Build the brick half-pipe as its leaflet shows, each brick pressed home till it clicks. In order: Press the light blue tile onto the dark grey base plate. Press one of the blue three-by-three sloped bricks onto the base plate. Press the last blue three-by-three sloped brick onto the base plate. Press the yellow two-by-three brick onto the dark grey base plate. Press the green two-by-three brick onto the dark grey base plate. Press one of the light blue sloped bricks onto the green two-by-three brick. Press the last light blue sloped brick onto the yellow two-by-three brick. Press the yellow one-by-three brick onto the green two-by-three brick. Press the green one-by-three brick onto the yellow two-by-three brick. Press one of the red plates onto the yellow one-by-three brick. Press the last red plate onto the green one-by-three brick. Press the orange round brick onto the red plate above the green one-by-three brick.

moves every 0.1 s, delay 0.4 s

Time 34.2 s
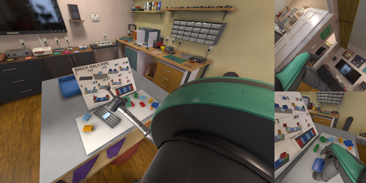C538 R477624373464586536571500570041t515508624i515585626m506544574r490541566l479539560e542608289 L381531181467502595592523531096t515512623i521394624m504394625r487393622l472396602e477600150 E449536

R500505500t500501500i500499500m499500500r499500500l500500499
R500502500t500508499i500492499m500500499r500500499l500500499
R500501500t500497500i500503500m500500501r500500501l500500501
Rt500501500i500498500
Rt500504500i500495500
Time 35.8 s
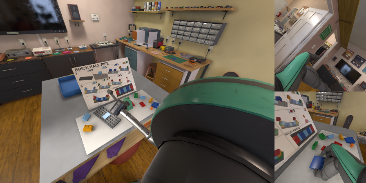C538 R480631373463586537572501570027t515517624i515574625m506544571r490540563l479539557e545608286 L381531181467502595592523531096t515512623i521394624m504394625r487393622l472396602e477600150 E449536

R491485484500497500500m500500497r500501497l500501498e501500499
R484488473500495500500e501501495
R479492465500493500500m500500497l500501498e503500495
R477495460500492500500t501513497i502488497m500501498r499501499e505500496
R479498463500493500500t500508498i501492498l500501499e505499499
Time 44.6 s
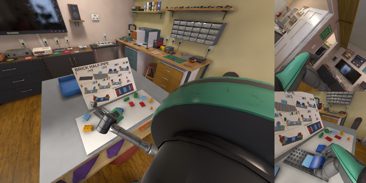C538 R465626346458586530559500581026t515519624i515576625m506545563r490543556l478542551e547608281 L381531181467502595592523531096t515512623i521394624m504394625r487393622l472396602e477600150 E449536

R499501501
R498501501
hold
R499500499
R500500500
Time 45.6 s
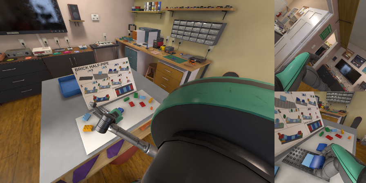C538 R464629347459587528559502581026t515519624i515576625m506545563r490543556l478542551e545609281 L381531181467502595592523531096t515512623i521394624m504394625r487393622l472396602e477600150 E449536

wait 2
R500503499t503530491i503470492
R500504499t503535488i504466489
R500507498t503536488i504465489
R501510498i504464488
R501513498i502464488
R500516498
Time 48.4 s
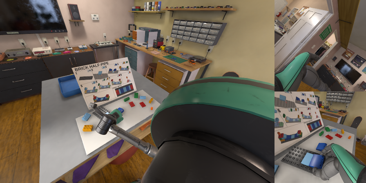C538 R465628346459587528559502581031t521519624i515584626m506545563r490543556l478542551e546608281 L381531181467502595592523531096t515512623i521394624m504394625r487393622l472396602e477600150 E449536

Rt497498501m500500506r500499504l500500503
Rt498503500i500498500m500500506r500499506l501499505
Rt499505500i500495500r500499504
Rt499505500
Rt499504500i499495500
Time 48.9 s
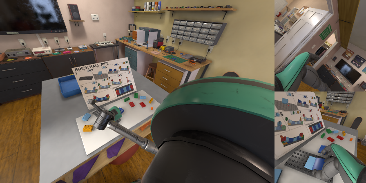C538 R462626349459587528559502581034t517514624i515581626m506544569r490541561l478540556e544608285 L381531181467502595592523531096t515512623i521394624m504394625r487393622l472396602e477600150 E449536

Rt500504500i500495500
Rt500504500i500494500
Rt500504500i500494500
Rt500504500i500494500
Rt500505500i500494500
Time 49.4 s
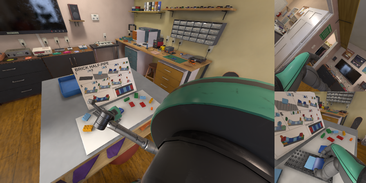C538 R462626349459587528559502581026t515519625i515575626m506544574r490540566l479539559e544608285 L381531181467502595592523531096t515512623i521394624m504394625r487393622l472396602e477600150 E449536

Rt500505500i500494500
Rt499505500i500494500
Rt499505500i500494500
Rt500505500i501494500
Rt500505500i501494500
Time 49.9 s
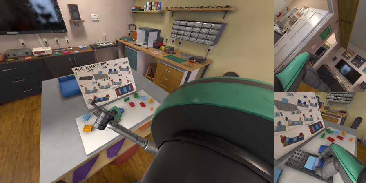C538 R462626349459587528559502581015t515525625i515566626m506544574r490540566l479539559e544608285 L381531181467502595592523531096t515512623i521394624m504394625r487393622l472396602e477600150 E449536

Rt500505500i501494500
Rt500505500i501494500
Rt500506500i500494500
Rt500506500
Rt500506499i500497499
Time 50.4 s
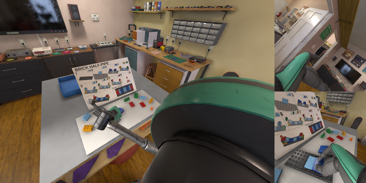C538 R462626349459587528559502581003t515533625i516558626m506544574r490540566l479539559e544608285 L381531181467502595592523531096t515512623i521394624m504394625r487393622l472396602e477600150 E449536

R500502500t500503499i500497499
R500505500t501505498i501495498m500500498r500500499l500500499
R501509499i500496499m500500497r500501498l500500498
R503513497t500508498i501494498
R504516497t498511497i501492497m500500498r500500497l500501498
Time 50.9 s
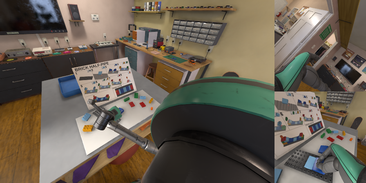C538 R462626349459587528559502581000t515539625i517551625m506544574r490540566l479539559e544608285 L381531181467502595592523531096t515512623i521394624m504394625r487393622l472396602e477600150 E449536

R504520496t498514496i502490496m500500497r500500497l501501498
R503519497t497508498i501496499l501501498
Rt496507498i500499500m500500499r500500499l501500500
Rt495506498i499502500m500500502r500500501
Rm500500503r500500503l500499502
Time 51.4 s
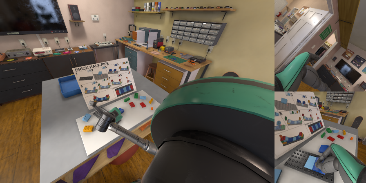C537 R463628349457585530559501581000t519538625i517548624m506544571r490541563l478540557e545608284 L381531181467502595592523531096t515512623i521394624m504394625r487393622l472396602e477600151 E449536

hold
Rt496510498i500499500m500500502
hold
Rt496509498i500501500m500499500r500500499
Rt495505498i499503501r500500501l500500501
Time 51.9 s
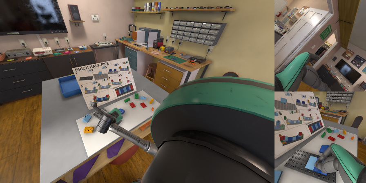C537 R463629349457585530559501581000t520537625i518547624m506544571r490540563l479539557e546608284 L381531181467502595592523531096t515512623i521394624m504394625r487393622l472396602e477600151 E449536

Rt496510497i500497499m500500501
Rt497522491i502485493m500500497r500500497l501501498
Rt497514496i500493498r500500497
Rt497510497i500497499r500500497
R501510499t498522492i502485494m500500497r500500497l500500498
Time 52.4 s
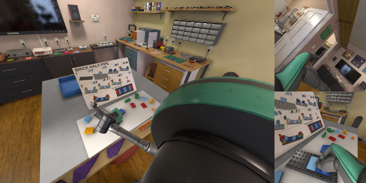C537 R463629348457585530559501581000t519538626i518548625m507543572r490540565l478539558e546608284 L381531181467502595592523531096t515512623i521394624m504394625r487393622l472396602e477600151 E449536

R501506500m500500497l500500498
R500501501t497508497i500498499r500501498l500500498
R500497502t496506498i499500500m500500501r500501500l500500501
R500494502t497504498i499500500r500500501
R499492500t498502499i500501500m500500504r500500503l500499503
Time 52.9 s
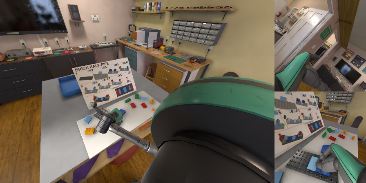C537 R463629348458586529559501581000t519539625i518548625m507543568r490541561l479540555e546608284 L381531181467502595592523531096t515512623i521394624m504394625r487393622l472396602e477600151 E449536

R500491500t499497499i499506500m500500506r500500504l500499504
R501489501t499491500i498514501
R505487505498500497500t499486500i498516501e496499509
R510488511495500494500t500482500i499520500r500500502l501500501e494498514
R515492516493500491500t500482500i500519499e493497517
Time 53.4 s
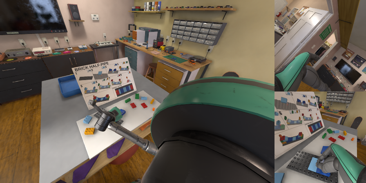C538 R463627348459587528559502581000t516539625i517551626m507543570r490541562l478539556e545608284 L381531181467502595592523531096t515512623i521394624m504394625r487393622l472396602e477600150 E449536

R519496520492500488500t500484500i500517499r500499501
R520499521492500488500r500499501
R519500520492500489500
R515502516493500490500
R511504511496500493500
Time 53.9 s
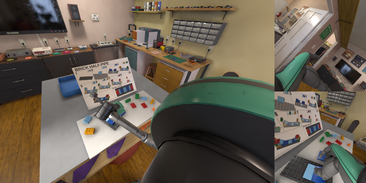C538 R468621352466591523559502581023t515521625i515573627m507543574r490541565l479539559e542608289 L381531181467502595592523531096t515512623i521394624m504394625r487393622l472396602e477600150 E449536

R507503507498500496500
hold
hold
hold
hold
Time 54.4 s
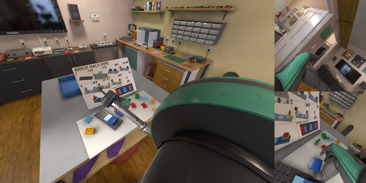C538 R478623361485598510559501581038t515510625i515584626m507543574r490540566l479539559e540606297 L381531181467502595592523531096t515512623i521394624m504394625r487393622l472396602e477600150 E449536

R500505499
R500510499
R500513499
R501513498
R501511499
R500508500
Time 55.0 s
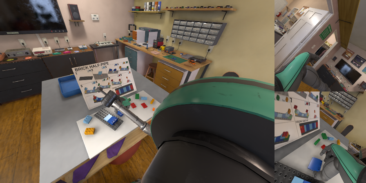C538 R478624361485598510559501581038t515510625i515584626m507543574r490540566l479539559e540605297 L381531181467502595592523531096t515512623i521394624m504394625r487393622l472396602e477600150 E449536

R500505500
R500503500
hold
hold
Rt500503500i500498500
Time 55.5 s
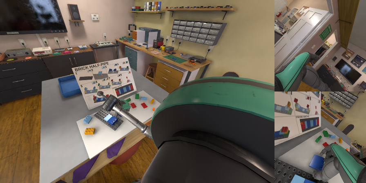C538 R478630361485598510559501581038t515510625i515584626m507543574r490540566l479539559e541606295 L381531181467502595592523531096t515512623i521394624m504394625r487393622l472396602e477600150 E449536

Rt500505500i500496500
Ri500496500
Rt500504500i500495500
Rt500503500i500495500
Rt500504500i500495500
Rt500504500i500494500
Rt500504499i500495499
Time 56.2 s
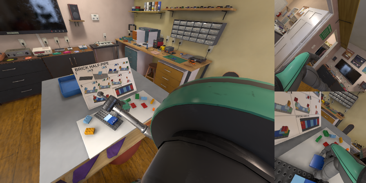C538 R478630361485598510559501581033t515514625i515580626m507543574r490540566l479539559e541606294 L381531181467502595592523531096t515512623i521394624m504394625r487393622l472396602e477600150 E449536

Rt501511498i501488498m500500498r500500498l500500498
Rt501519496i502482496m500500497r500500497
Rt502521496i503481496m500500497l501500497
Rt502522495i503479495m500500497r500500497
R500500500t501521496m500500497r500500497l501501497
Rm500500497
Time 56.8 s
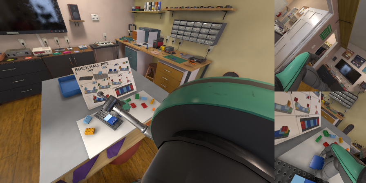C538 R478630361485598510559501581028t515517625i515575625m507543574r490540566l479539559e541606294 L381531181467502595592523531096t515512623i521394624m504394625r487393622l472396602e477600150 E449536

R500499500m500500497r500500497l500500498
R499494500500498500500m500500497r500500497l500500498
R498489500500494500500e505497507
R497489500500489500500t502521496m500500497r499501498l500501498
R496493499500485500500
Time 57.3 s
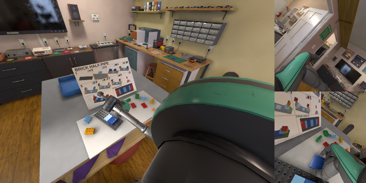C538 R478630361485598510559501581026t515518624i516575625m507543568r491540561l480540555e541606294 L381531181467502595592523531096t515512623i521394624m504394625r487393622l472396602e477600150 E449536

R495496499500482500500
R494496499500481500500m500501499r500501499l500501499
R494497499500482500500
R494498500500482500500
R495498500500481500500m500501499r500501499
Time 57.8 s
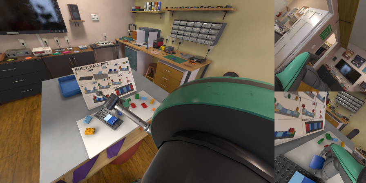C538 R477626361484598508546501589026t515518624i516575625m507543564r490540558l479540552e545605297 L381531181467502595592523531096t515512623i521394624m504394625r487393622l472396602e477600150 E449536

R495498499500481500500
R494498499500482501500
R494499499499482501500e514492509
R495499500500482500500
R495499500500482500500
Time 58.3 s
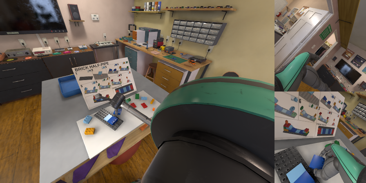C538 R473625360483599502512500599027t515518624i516575625m507545563r490541557l478541551e553603299 L381531181467502595592523531096t515512623i521394624m504394625r487393622l472396602e477600150 E449536

R494499500500482500500
R494499500500482501500
R494499500500481501500
R495499499500483500500
R497499500500490500500
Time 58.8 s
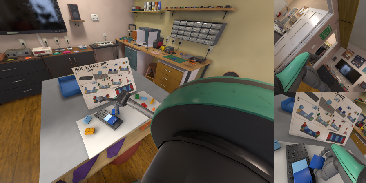C538 R470624360484599497481500598027t515518624i516575625m507545562r490542556l478541551e559598304 L381531181467502595592523531096t515512623i521394624m504394625r487393622l472396602e477600150 E449536

R499499500
hold
hold
R497500500500492500500t503521496r499501499
R495499500499484500500
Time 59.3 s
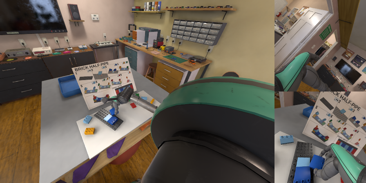C538 R467624359486599491450500586027t515518624i516575625m507545562r490542556l478541551e563594308 L381531181467502595592523531096t515512623i521394624m504394625r487393622l472396602e477600150 E449536

R494499500499482500500
R494499500500482500500
R494499499500481500500
R494499500500481501500
R494499500500482501500
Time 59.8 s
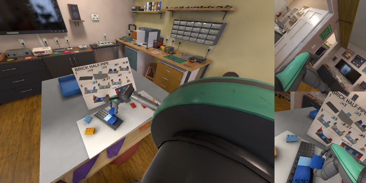C538 R466624359487599488437501577027t516518624i516575625m507545562r490543556l478541551e564592311 L381531181467502595592523531096t515512623i521394624m504394625r487393622l472396602e477600150 E449536

R494499499500482500500
R494499499500482500500
R494499499500482500500
R494499500500482500500
R494500499500481500500
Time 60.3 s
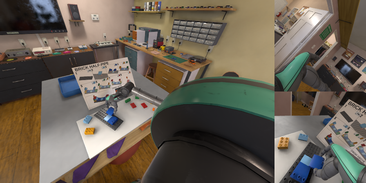C538 R462623358492599485414501551027t516518624i515575625m507545562r489543556l478541551e563587318 L381531181467502595592523531096t515512623i521394624m504394625r487393622l472396602e477600150 E449536

R494500499500481500500
R493499499500482500500
R493499499499482500500
R494499499500482500500
R494499499500482501500
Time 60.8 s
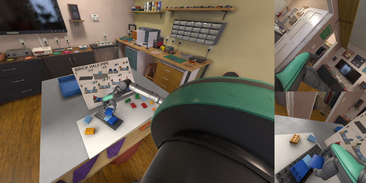C538 R459623357498599483401501517027t516518624i515575625m507545562r489543556l478541551e558585323 L381531181467502595592523531096t515512623i521394624m504394625r487393622l472396602e477600150 E449536

R493500499500482500500
R493500499500481500500
R494499499500481500500
R494499499500482500500
R493500499500482500500
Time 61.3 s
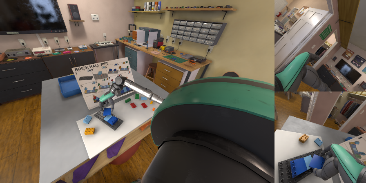C538 R456623357503599483401500486027t516518624i515575625m507545562r489543556l478541551e549584327 L381531181467502595592523531096t515512623i521394624m504394625r487393622l472396602e477600150 E449536

R494500499500482500500
R494500499500482500500
R494500499500482499500
R493500499500482499500t501521495
R493501498500482500500
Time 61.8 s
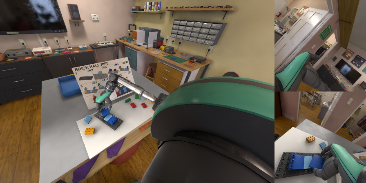C538 R452623356509599485414500449027t516518624i515575625m507545562r489543556l478541551e536581331 L381531181467502595592523531096t515512623i521394624m504394625r487393622l472396602e477600150 E449536

R494502498500482500500
R496504499500486500500
R498505500501491500500
R499504500
R500501500500499500500
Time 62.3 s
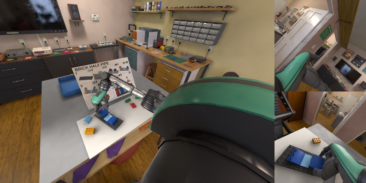C538 R449624356514598489436500423027t516518624i515575625m507545562r489543556l478541551e522577332 L381531181467502595592523531096t515512623i521394624m504394625r487393622l472396602e477600150 E449536

hold
hold
R500501499
R501503499500499500500
R501504499
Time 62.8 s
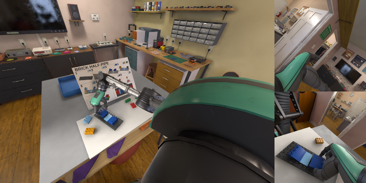C538 R448626355515599491446500416027t516518624i515575625m507545562r489543556l478541551e516575332 L381531181467502595592523531096t515512623i521394624m504394625r487393622l472396602e477600150 E449536

R501504500
R501504500
hold
R501501499
R502501499t500520496
hold
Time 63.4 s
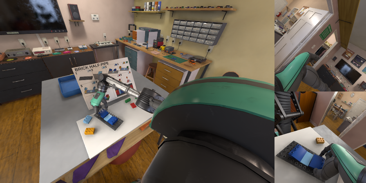C538 R448627355515599491447500415027t516518624i515575625m507545562r489543556l478541551e516575332 L381531181467502595592523531096t515512623i521394624m504394625r487393622l472396602e477600150 E449536

hold
hold
R499501498
R499502499
R500503501
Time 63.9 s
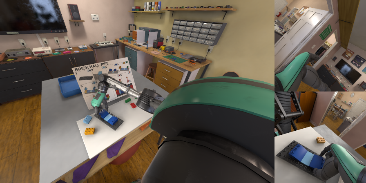C538 R449628355515599491446500416027t516518624i515575625m507545562r489543556l478541551e517576332 L381531181467502595592523531096t515512623i521394624m504394625r487393622l472396602e477600150 E449536

hold
R500503501
hold
hold
Rt501525494i503475493m500500501r500501500
R500504500t502534490i504466489
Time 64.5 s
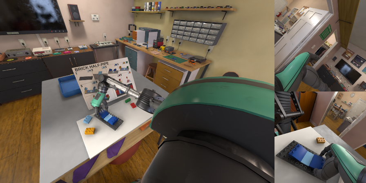C538 R449628355514599491447500416027t516518624i515575625m507545562r489543556l478541551e516576332 L381531181467502595592523531096t515512623i521394624m504394625r487393622l472396602e477600151 E449536

R501507500t502536489i504465488
R501511499
R501515499i506465488
R502518499
R502519499498500500500
R503518499497500500500
R504519499496500501500
R504519500495500502500
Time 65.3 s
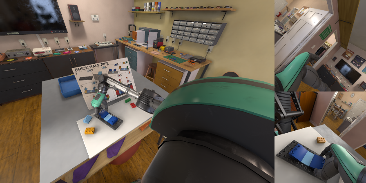C537 R448629355514599492447500415026t514518624i514574625m507545563r490543556l478541551e516576332 L381531181467502595592523531096t515512623i521394624m504394625r487393622l472396602e476600151 E449536

R504519499495500501500
R503519499
hold
hold
R502512499499500498500t502528493i504473492
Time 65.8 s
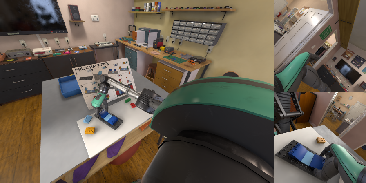C537 R448629356511599489447497415027t515518624i514574625m507545563r490543556l478541551e515576332 L381531181467502595592523531096t515512623i521394624m504394625r487393622l472396602e476600151 E449536

R500505499502500497500t500510499i501490499
R499502500501500498500t500499500i500501500
R500500500500500499500t500499500
Rt500499500i500502500
R500499499t500498500i500502500
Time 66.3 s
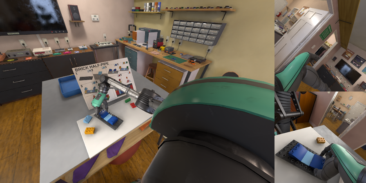C537 R448629356513599490447498415026t515518624i515574625m507545563r490543556l478541551e515576332 L381531181467502595592523531096t515512623i521394624m504394625r487393622l472396602e476600151 E449536

R500497499t500494500i500505500m500499502r500499501l500499501
R501495499i500506500m500499505r500500503l501498503
R509496496t500497500i501504500m500498507r500499504l500498505
R517497492m500499507r500497505l500499503
R514499494m500500506r500498506l500500502
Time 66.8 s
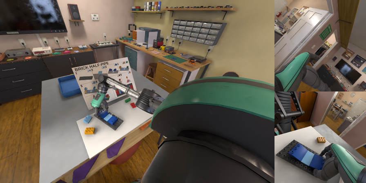C538 R449629355515599491447501415031t515515624i514577625m507545563r490543556l478541551e516576331 L381531181467502595592523531096t515512623i521394624m504394625r487393622l472396602e477599150 E449536

R505499498l501500502
hold
Rt500503500i500497500r500500502l501500504
Rt500505500i500495500
Rt500505500l500500502
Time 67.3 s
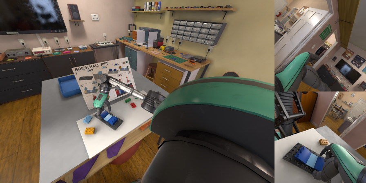C538 R454627353515599492447501415037t515511624i515582625m507543572r490540562l478539555e523579332 L381531181467502595592523531096t515512623i521394624m504394625r487393622l472396602e477600150 E449536

Rt500504500i500495500
Rt500504500i500495500
hold
Rt500504500i500496500
Rt500504500i500496500
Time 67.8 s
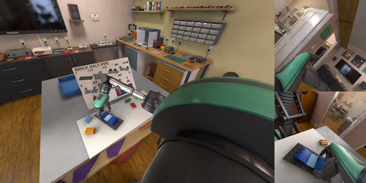C538 R454627353515599491447501415032t515514624i515579625m507544574r490540566l479539560e523579332 L381531181467502595592523531096t515512623i521394624m504394625r487393622l472396602e477600150 E449536

Ri500496500
Rt500504500i500496500
Rt500504500i500496500
Rt500504500i500496500
Rt500504500i500496500
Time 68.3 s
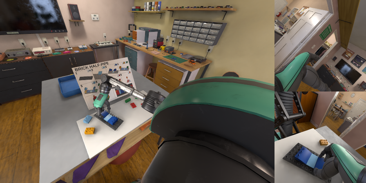C538 R454627353515599491447501415024t515519624i515573625m507544574r490540566l478539560e523579332 L381531181467502595592523531096t515512623i521394624m504394625r487393622l472396602e477600150 E449536

Rt500502499i500497499
Rt500506498i501493498m500500498r500500498l501500498
Rt500508498i501492498m500500497r500500497l501500497
Rt500508499i501493499m500500497
Rt499499502i499501502m500500502r500500502l500500502
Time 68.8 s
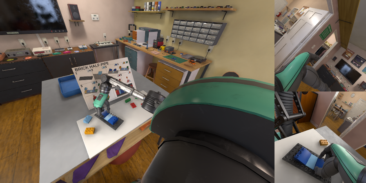C538 R454627353515599491447501415017t516524624i515568626m507544574r490540566l478539560e523579332 L381531181467502595592523531096t515512623i521394624m504394625r487393622l472396602e477600150 E449536

R500500500t499498502i499502502
Rt499500501i499500501
Rt499503500i500495500
Rt500505500
Ri501495500
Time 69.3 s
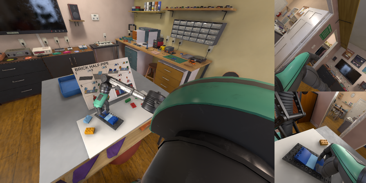C538 R454627353515599491447501415004t516533623i516559624m507544571r490540564l479539557e523579332 L381531181467502595592523531096t515512623i521394624m504394625r487393622l472396602e477600150 E449536

Rt500504500i501495500
Rt499504500i500495500
Rt499504500i500495500
Rt499505500
R500502500t499505500
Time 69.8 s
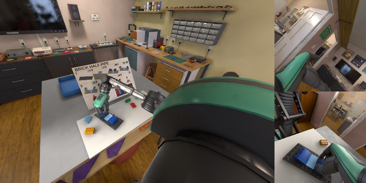C538 R454627353515599491447501415000t516535624i516557626m507544574r490540566l479539560e523578332 L381531181467502595592523531096t515512623i521394624m504394625r487393622l472396602e477600150 E449536

R500505500t500504499i501496499
R500510499t500510497i501491497m500500498r500500498l500500498
R501515498t500514495i502487495m500500497r500500497l501500497
R501517498t500517493i503484493m500500497r500500497
R501520499t500517493i503483493m500500497r500500497l501501497
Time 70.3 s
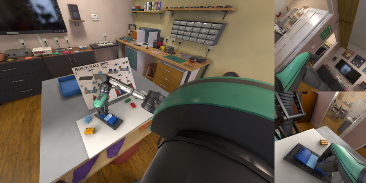C538 R454627353515599491447501415000t516539625i517551625m507544574r490540566l479539560e523578332 L381531181467502595592523531096t515512623i521394624m504394625r487393622l472396602e477600150 E449536

R501519500m500500497r500500497
Ri503482492m500500497r500500497l500500498
Rm500500497r500500497l500500498
R502518500m500500497l500500498
Rm500500497r500501497l500501498
